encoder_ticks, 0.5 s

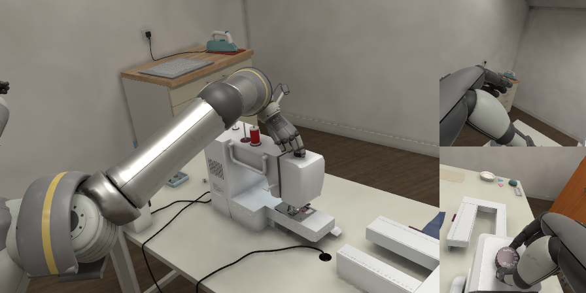R joints -30 128 18 62 -83 99 -18, 539 -636 302, 11 -36 -93, -96 -28 0, 16, tips 12 20 104, 12 58 105, 6 38 53, -9 36 47, -18 35 43. L joints 79 34 -12 133 -126 83 -93, 558 96 547, 36 -84 -40, -91 -22 -35, 81, tips 13 10 103, 18 -89 104, 3 -89 105, -11 -90 102, -24 -88 86. Torso joints 199. Camera -418 -482 808, 90 5 -44, -1 -99 -13
1707,3508,2250,2756,1104,3170,1846,16,12,20,104,12,58,105,6,38,53,-9,36,47,-18,35,43,2949,2437,1909,3562,611,2990,987,81,13,10,103,18,-89,104,3,-89,105,-11,-90,102,-24,-88,86,199

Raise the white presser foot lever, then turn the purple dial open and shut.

1746,3491,2237,2798,1077,3148,1807,18,13,18,105,12,59,105,6,38,53,-9,36,46,-18,35,43,2950,2437,1910,3563,612,2991,988,81,13,10,103,18,-89,104,3,-89,105,-11,-90,102,-24,-88,86,199
